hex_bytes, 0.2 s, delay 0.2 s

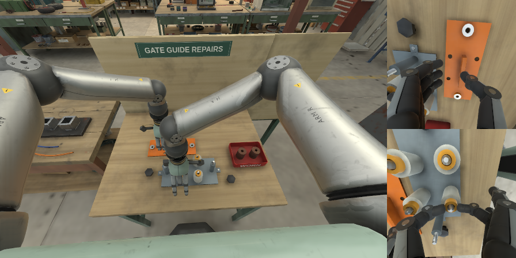R -56 606 241, -1 100 -1, 6 -1 -100, 19, tips 0 -20 129, 23 79 145, 0 17 130, -23 78 144. L -142 595 400, -1 100 -7, -5 7 100, 35, tips 0 27 145, 23 -25 147, 0 -26 147, -23 -25 147. Base. Camera 1523, 0 77 64, 100 0 0

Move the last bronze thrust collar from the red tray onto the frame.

800800800800800800F708008008008008008008008008008008008007CB84281E808801802B96800800800800800800800800800800800800800800800
